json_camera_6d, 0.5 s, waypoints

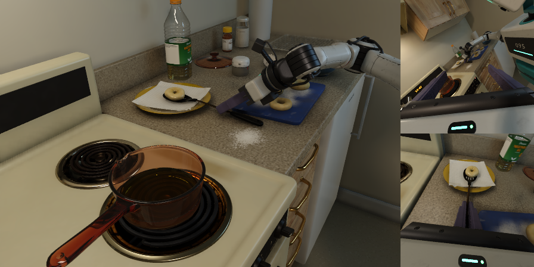R 63 -71 894, -62 33 71, 58 -42 70, 8. L 272 70 274, -19 -36 91, 91 28 30, 128. Camera 412, -3 -87 -50
{"right": {"position": [0.063, -0.071, 0.894], "rotation": [-0.531, -0.845, -0.069, 0.575, -0.419, 0.703], "gripper": 0.008}, "left": {"position": [0.272, 0.070, 0.274], "rotation": [0.360, -0.892, -0.275, 0.914, 0.277, 0.298], "gripper": 0.128}}

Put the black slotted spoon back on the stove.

{"right": {"position": [0.058, -0.101, 0.889], "rotation": [-0.546, -0.832, 0.100, 0.557, -0.271, 0.785], "gripper": 0.000}, "left": {"position": [0.272, 0.070, 0.274], "rotation": [0.360, -0.892, -0.275, 0.913, 0.277, 0.298], "gripper": 0.128}}
